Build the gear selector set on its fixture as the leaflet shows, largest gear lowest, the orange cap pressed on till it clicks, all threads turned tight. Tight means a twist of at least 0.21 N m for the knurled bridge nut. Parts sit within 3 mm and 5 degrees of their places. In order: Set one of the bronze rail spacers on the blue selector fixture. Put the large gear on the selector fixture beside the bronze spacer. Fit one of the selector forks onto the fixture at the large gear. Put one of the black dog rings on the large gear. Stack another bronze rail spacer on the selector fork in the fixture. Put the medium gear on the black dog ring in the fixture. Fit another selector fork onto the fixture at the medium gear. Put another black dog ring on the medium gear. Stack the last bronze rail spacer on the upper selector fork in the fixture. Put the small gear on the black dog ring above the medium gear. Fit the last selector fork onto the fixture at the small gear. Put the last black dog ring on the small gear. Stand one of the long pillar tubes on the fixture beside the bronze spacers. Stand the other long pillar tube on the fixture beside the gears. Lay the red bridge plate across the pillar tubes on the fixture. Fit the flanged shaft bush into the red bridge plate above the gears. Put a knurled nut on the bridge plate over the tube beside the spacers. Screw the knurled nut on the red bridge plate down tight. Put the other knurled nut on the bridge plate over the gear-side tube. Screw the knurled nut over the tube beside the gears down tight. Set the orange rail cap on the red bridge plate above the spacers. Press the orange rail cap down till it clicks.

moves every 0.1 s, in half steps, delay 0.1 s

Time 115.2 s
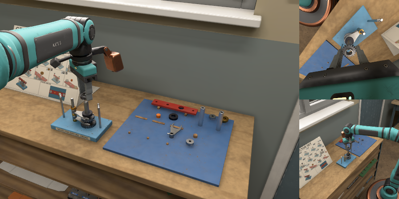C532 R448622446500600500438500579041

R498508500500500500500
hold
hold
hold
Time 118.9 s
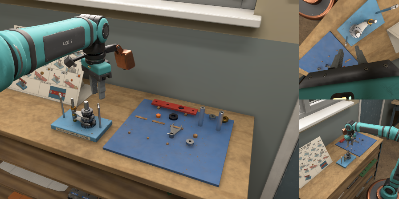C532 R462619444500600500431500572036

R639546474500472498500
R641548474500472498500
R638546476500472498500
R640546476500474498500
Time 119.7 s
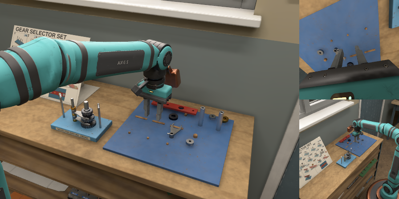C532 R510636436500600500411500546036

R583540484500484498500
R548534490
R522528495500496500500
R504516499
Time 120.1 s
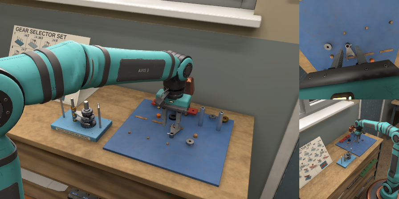C532 R524643434500600500408500538036

hold
hold
R499498498
hold
R499500498
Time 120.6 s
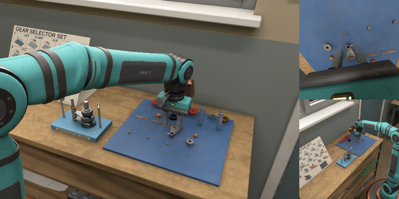C532 R525645434500600500407500538036

R499508498
R497518497500500498500
R497530497
R497534497
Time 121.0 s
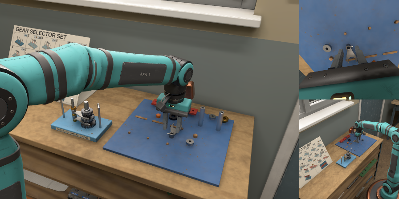C532 R525647433500600500407500538036

R499530498
R499522498
hold
hold
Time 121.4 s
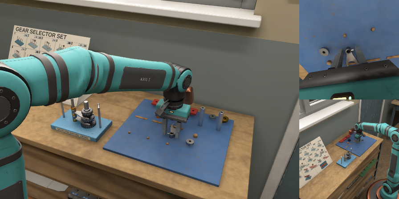C532 R525653433501600500407501538036

hold
R498498500500500500475
hold
hold
hold
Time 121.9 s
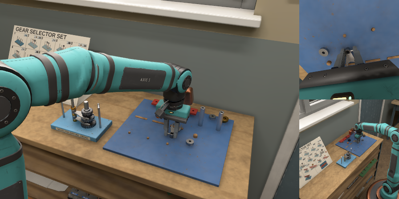C532 R525653433501600500407501538024

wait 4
R497496497
hold
hold
R498484500
R496466501
R485434502500506498500
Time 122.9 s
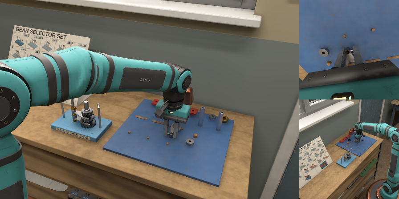C532 R525653433500600500407500538024

R467410506500514498500
R431406511500532500500
R398418519500548500500
R372438523500562500500
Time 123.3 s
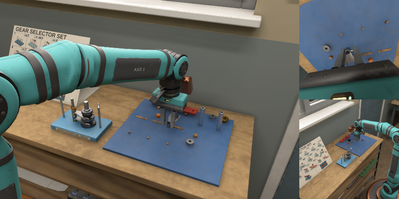C532 R520640435501600500411501545024

R361450526502568500500
R357456527502570500500
R355458527501570502500
R355458527501570502500
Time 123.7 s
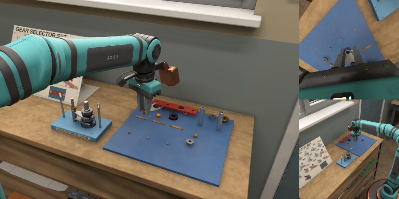C532 R497630439501600500435501576024

R355458527501570502500
R354458529502570500500
R356458529500570500500
R356458529500570502500
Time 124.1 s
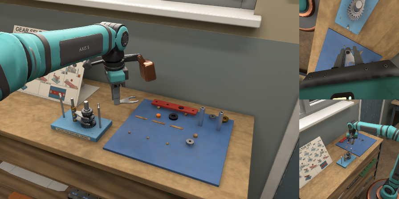C532 R471623444501600500473500596024

R357460527501570502500
R365470525501566502500
R379484522501558502500
R409514518500544502500
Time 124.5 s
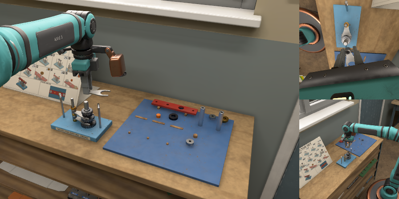C532 R447616449501600500515500599024

R439538513500530502500
R469546507500516502500
R487538503
R496520499
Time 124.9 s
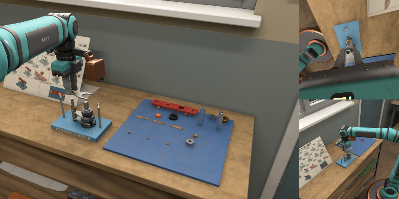C532 R434621452501600500536500593024

hold
hold
hold
hold
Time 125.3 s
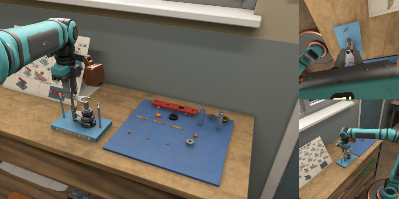C532 R433624452500600500537500593024

hold
hold
R502496499
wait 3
R500500500500502500500
R500504502500504500500
R500510502
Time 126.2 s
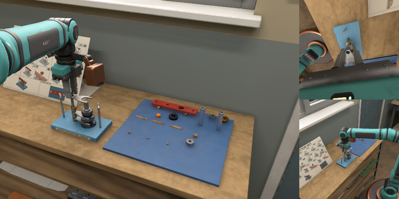C532 R434624452500600500537500593024

R500514500
R500526498
R500536498
R500540498
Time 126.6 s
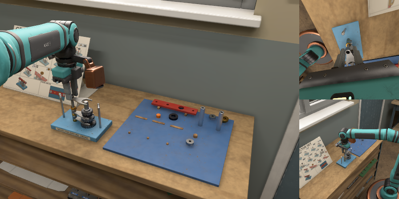C532 R434626452500600500538500592024

R500534498
R500522498
R499514498
R499506498
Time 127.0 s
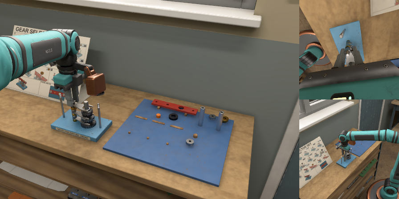C532 R434633452500600500538500592024

hold
R500498498
hold
hold
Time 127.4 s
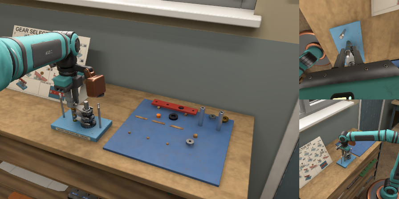C532 R433634452500600500538500592024

hold
R500498498500500500510
R500496498500500498507
R500484498
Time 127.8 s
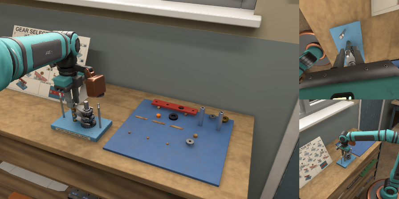C532 R434634452500600500538500592034

R500464498
R506432500500502500500
R518408501500504500500
R548410504500510500500
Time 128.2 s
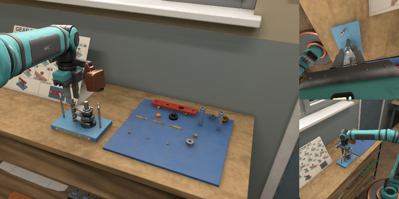C532 R434627452501600500539500592031

R580432508500516500500
R617476511500522500500
R637510514500526500518
R647536515500528500500
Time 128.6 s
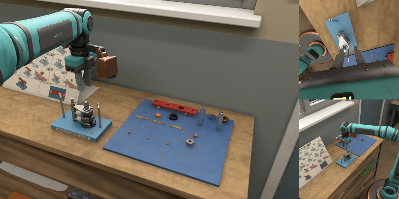C532 R449617454501600500548500588031

R649544516500528500500
R649544514500528498500
R649544516500528498500
R649544516500530498500
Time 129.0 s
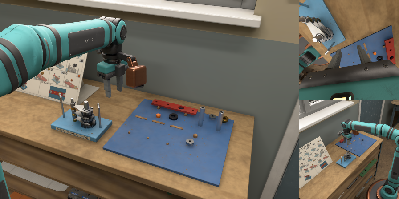C532 R475624457500600500562500579049

R649546516500530498500
R649548516500530498500
R649546516500528498500
R647544515500528498500
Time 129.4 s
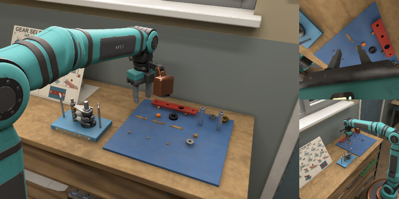C532 R501632460500600500575500566049

R639544513500526498500
R617542511500524498500
R593540509500518498500
R556534506500512498500
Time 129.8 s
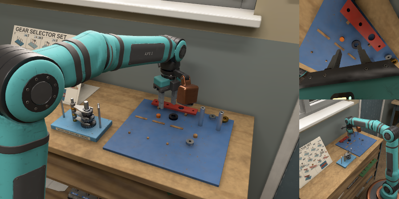C532 R524640463500600500584500554049

R528528503
R506516500
R500506498
R499500498
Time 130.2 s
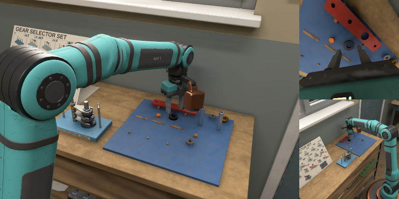C532 R530645464500600500586500551049

hold
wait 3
R496496499
hold
hold
